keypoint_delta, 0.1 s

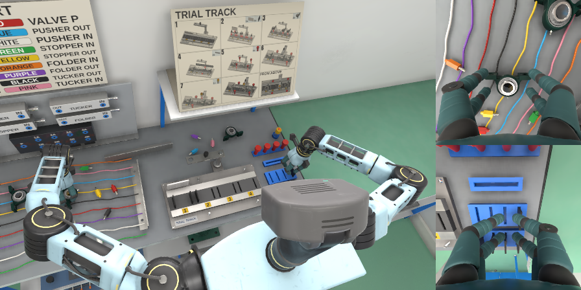R 462 1038 567, 0 100 -1, 95 0 31, 12, tips 19 -14 131, 19 14 131, -19 14 131, -19 -14 131. L -386 1052 410, -16 98 -13, -64 0 77, 64, tips 19 40 131, 19 -40 131, -19 -40 131, -19 40 131. Base. Camera 1107, 13 84 52, 99 -15 0

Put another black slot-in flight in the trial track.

R523502508504500502496500499t500500500i500500500m500499500r500499500 L500500500497500504502500497t500500500i500500500m500500500r500501500 B500500500
